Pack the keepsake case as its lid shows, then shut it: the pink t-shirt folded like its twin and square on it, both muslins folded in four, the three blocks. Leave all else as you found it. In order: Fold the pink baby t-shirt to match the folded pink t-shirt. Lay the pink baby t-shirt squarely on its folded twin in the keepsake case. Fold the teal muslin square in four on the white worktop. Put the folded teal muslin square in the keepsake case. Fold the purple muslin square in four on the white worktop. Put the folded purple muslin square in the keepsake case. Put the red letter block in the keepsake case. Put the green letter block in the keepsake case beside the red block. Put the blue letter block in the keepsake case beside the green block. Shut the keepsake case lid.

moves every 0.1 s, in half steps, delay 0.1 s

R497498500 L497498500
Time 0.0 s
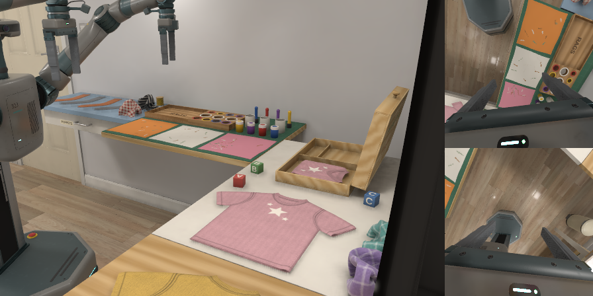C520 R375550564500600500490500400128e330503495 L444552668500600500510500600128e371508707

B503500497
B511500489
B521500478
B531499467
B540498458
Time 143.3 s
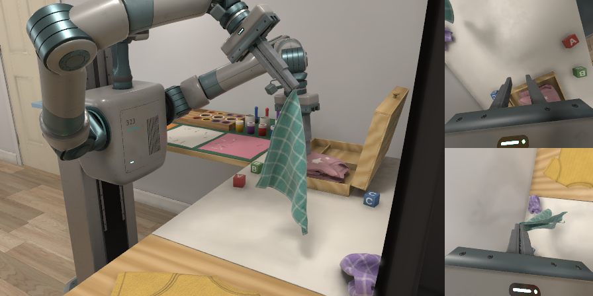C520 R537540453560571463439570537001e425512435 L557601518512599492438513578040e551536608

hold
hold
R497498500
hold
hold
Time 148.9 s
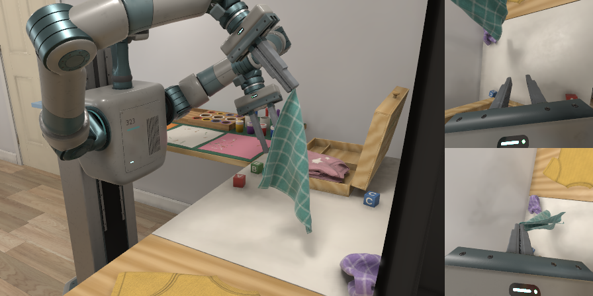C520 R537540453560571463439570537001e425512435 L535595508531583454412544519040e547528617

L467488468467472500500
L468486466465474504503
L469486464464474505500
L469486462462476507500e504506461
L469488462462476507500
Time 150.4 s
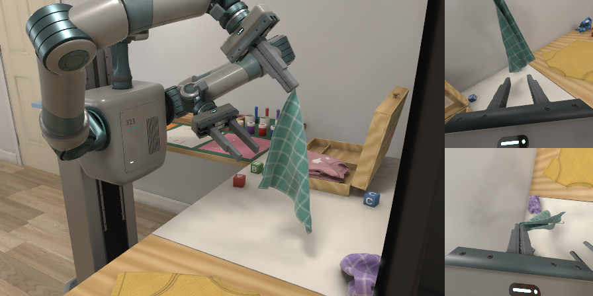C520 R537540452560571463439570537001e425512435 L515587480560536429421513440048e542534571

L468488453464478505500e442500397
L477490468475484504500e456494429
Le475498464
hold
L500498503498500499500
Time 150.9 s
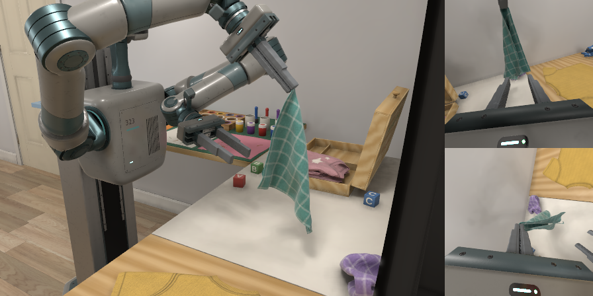C520 R537540452560571463440570537001e425512435 L511586474567526430428500431050e534534557

hold
hold
hold
hold
hold
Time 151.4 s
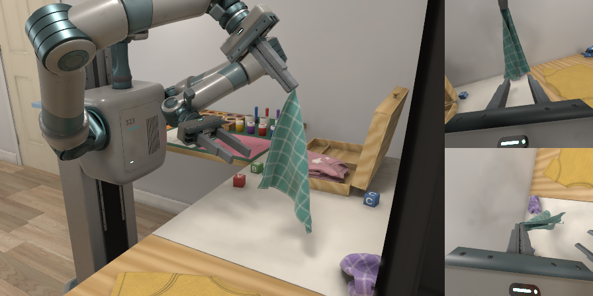C520 R537540452560571463440570537001e425512435 L511586474567526430427500431050e534534557

hold
hold
L499498504
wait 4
L514504488500498500497e496490505
L528508473500498500494e491482506
L536512462e493488502
L536510462500498500496e502502501
L534512465e507514498
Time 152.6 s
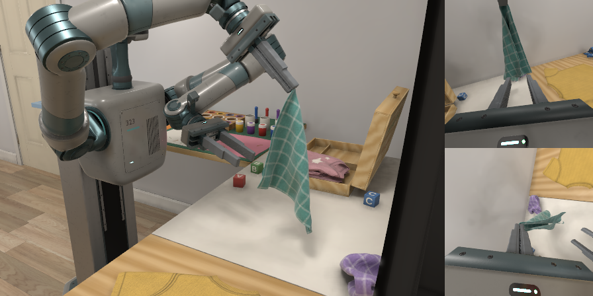C520 R537540452560571463440570537001e425512435 L515588469567525431428500430040e533532557

L531512468e510518497
L526510472e508514499
L526508475
L522506477
L523506480
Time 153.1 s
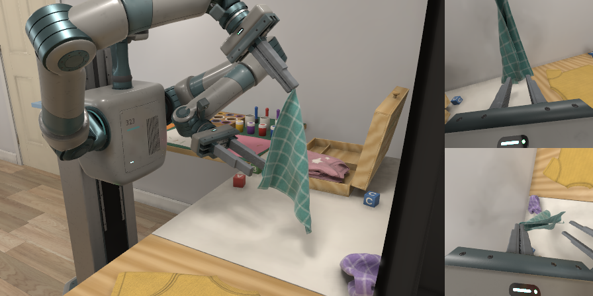C520 R537540452560571463440570537001e425512435 L522591462568526431429501430040e534535557

L520506480
L520506483
L519504484
L514502488
L510500493
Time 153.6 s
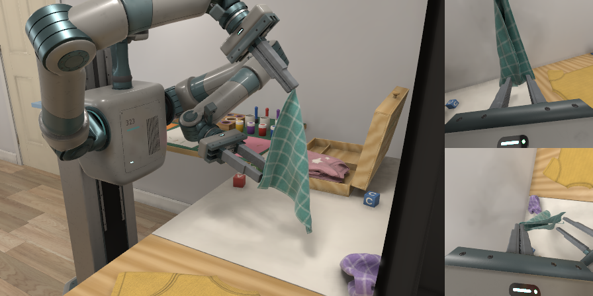C520 R537540452560571463440570537001e425512435 L526592457568526431429500430040e536537556

hold
hold
hold
L498498503500500500460
hold
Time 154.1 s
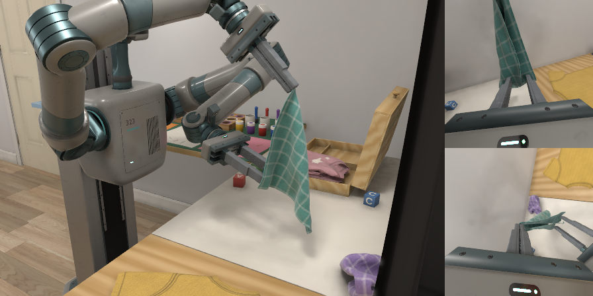C520 R537540452560571463440570537001e425512435 L527593456568526431429500430032e536538556

hold
hold
hold
hold
hold
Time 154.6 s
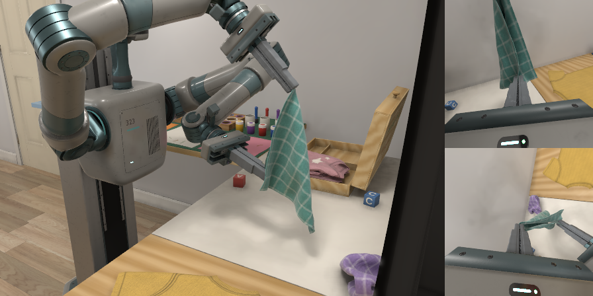C520 R537540452560571463440570537001e425512435 L527593456568526431429500430002e536538556

hold
hold
hold
hold
hold
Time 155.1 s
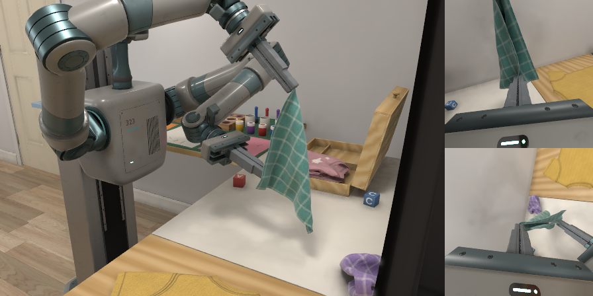C520 R537540452560571463440570537001e425512435 L527593456568526431429500430002e536538556

hold
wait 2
L499498502e514528501
Le530560503
Le540584503
Le542594504
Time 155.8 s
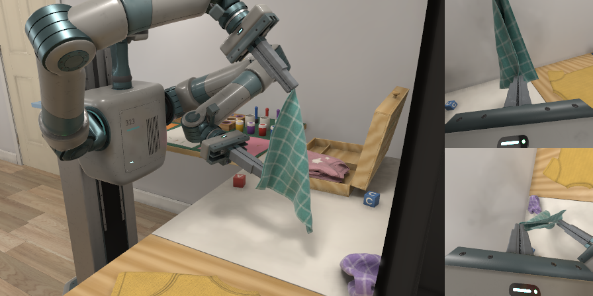C520 R537540452560571463440571537001e425512435 L527593456568526431429501430002e540545557

Le536598502
Le530602500
Le524602498
Le520598500
Le516598499
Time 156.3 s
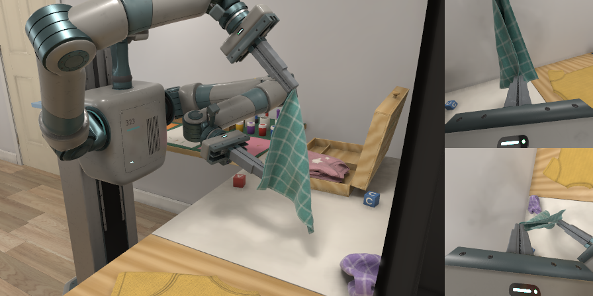C520 R537540452560571463440570537001e425512435 L527593456568526431429501430002e546566557

Le510598497
L502496507498502499500e509586504
R499498502502500501500 L516492522500514500500e530544553
R498500499503500502500 L530488537502526501500e552510604
R498500499505498504500 L538486549505536504500
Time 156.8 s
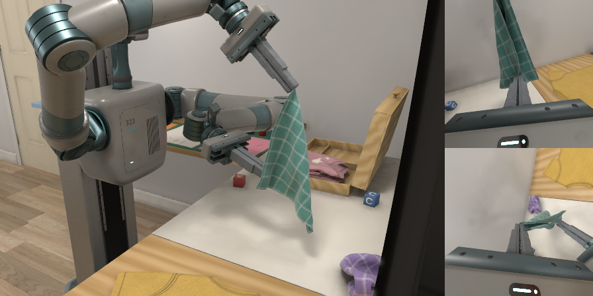C520 R537540452560571464439570537001e426512435 L529592458565526429426501433002e551579563

R498500499505498504500 L539486552505540504500
R496502495505498504500 L536486549508540503500
R495504494505500504500 L535486546506540502500
R496506495506500505500 L535484544506540502500e524484648
R496506495506500505500 L534484541506540502500
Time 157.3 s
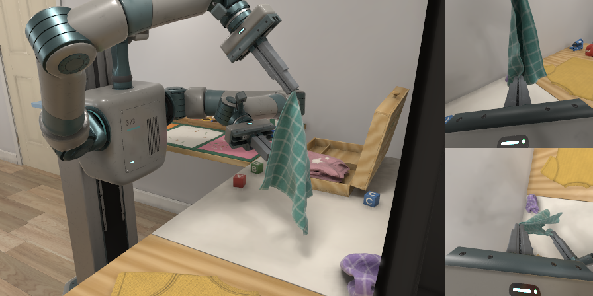C520 R537541451558575467437567539001e426514434 L537590468542531415410502457002e561578595

R498506493505500504500 L533484540506540505500
R496508492505500504500 L531484536506542505500
R496510492505498504500 L526484532506542505500
R496510492506498505500 L527482528506540502500
R496510492508498506500 L526480525512534501500
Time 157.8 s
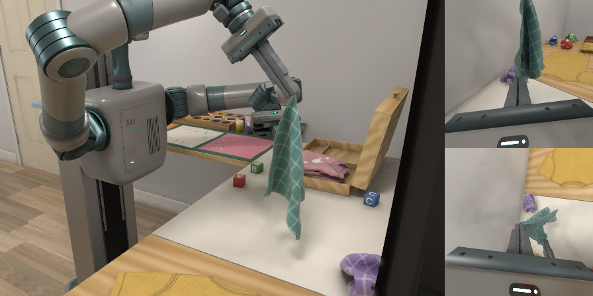C520 R536543449556578471434563542001e426515432 L545587476513537408401501486002e561570620

R496510492511498506500 L528480523518528499500
R496512492511498506500 L527478520522524497500
R496516489511498506500 L524480518525524496500
R496518489511498506500 L521482518525524496500
R497522488511498506500 L520482517525524496500
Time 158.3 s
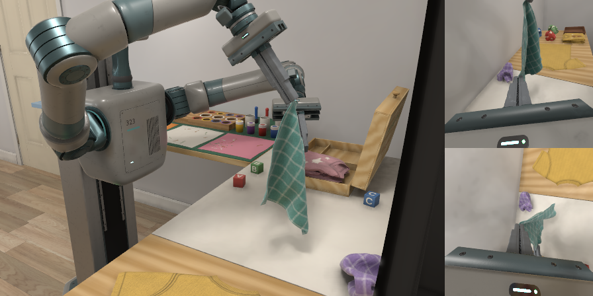C520 R536546447552582478431556545001e427519430 L551583480496550413400502506002e558558623

R496522489511498506500 L518484516525524496500
R496524489512498507500 L518484513525526496500
R497524490512498507500 L516484512525526496500
R497526490512498507500 L517484510525524496500
R499528492511498506500 L517484510524524495500
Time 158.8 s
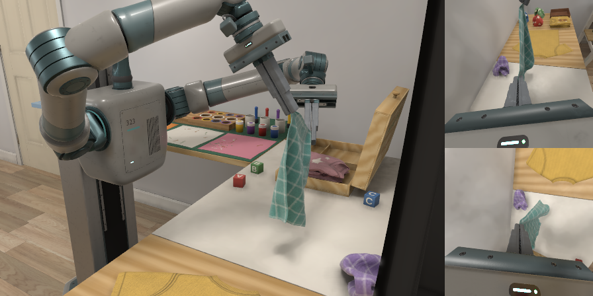C520 R536552445549586486427549549001e427523427 L556580483482565426403502525002e558556614

R497530490511498506500 L518482509523522492500
R499532492512496507500 L517484508525518484500
R499534492517496508500 L515484506524510475500
R500538493517496508500 L515486506524506468500
R500540493517496508500 L515486506522506467500
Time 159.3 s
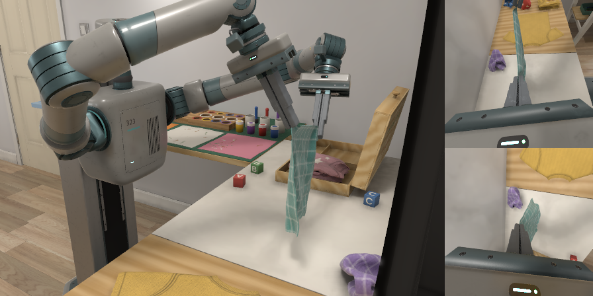C520 R536559442544590496424540551001e429529424 L560577485481579442408506538002e556548603

R502544494517496508500e512530487 L515488506522506467500
R502546494517496508500 L514488505522506467500
R502550494517496508500 L513488502522506464500
R502546494517496508500 L512488501520506467500
R501532496 L508490503514504478500
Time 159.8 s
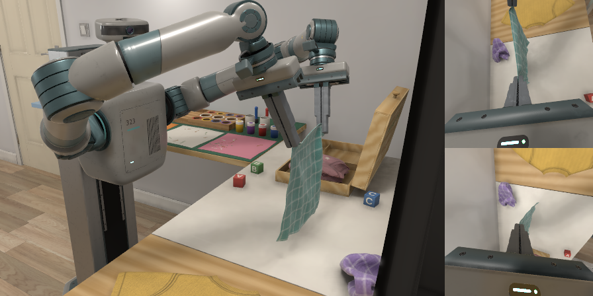C520 R537569441539592509420529553001e431535420 L564575485500590456413522545002e550537595

R500514500506500502500 L503494502
hold
hold
hold
hold
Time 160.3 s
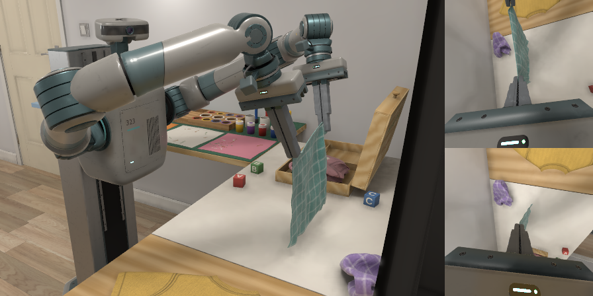C520 R537572440538592513420525554001e431537420 L565574485506592461415525547002e549535593

hold
hold
hold
hold
hold
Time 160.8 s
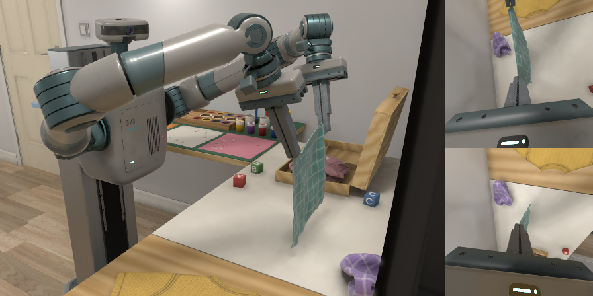C520 R537572440538592513420525554001e431537420 L565574485506592461415525547002e549535593

hold
hold
hold
hold
hold
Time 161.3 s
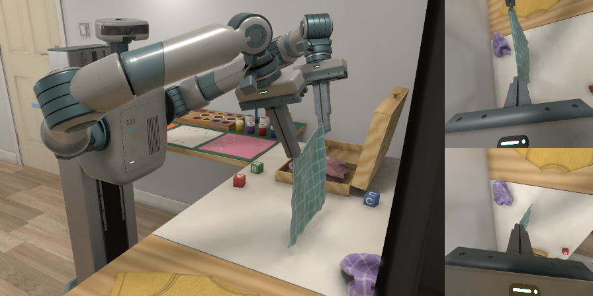C520 R537572440538592513420525554001e431537420 L565574485506592461415525547002e549535593

hold
hold
hold
hold
hold
